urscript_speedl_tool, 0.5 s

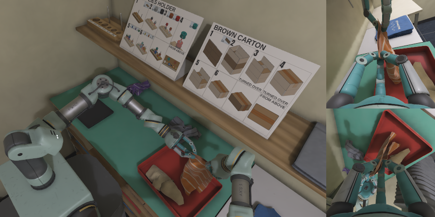R 259 801 438, -11 92 37, -75 17 -64, 0, tips 0 -10 148, 5 5 148, -5 5 147. L 186 819 517, 79 31 -52, -51 -13 -85, 0, tips 0 8 148, 3 -6 147, -7 -5 148. Base. Camera 1043, 4 71 70, 100 -6 0

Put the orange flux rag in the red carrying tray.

speedl(in_tool([-0.027, 0.074, -0.068, -0.17, 0.02, 0.03]), a=5) # right
rq_move(182) # right
set_thumb([0.000, 0.000, 0.000]) # right
set_index([0.000, 0.000, 0.000]) # right
set_middle([0.000, 0.000, 0.000]) # right
speedl(in_tool([0.036, 0.089, -0.038, -0.05, -0.01, -0.29]), a=5) # left
rq_move(181) # left
set_thumb([0.000, 0.000, 0.000]) # left
set_index([0.000, 0.000, 0.000]) # left
set_middle([0.000, 0.000, 0.000]) # left
set_base([0.000, 0.000, 0.000])
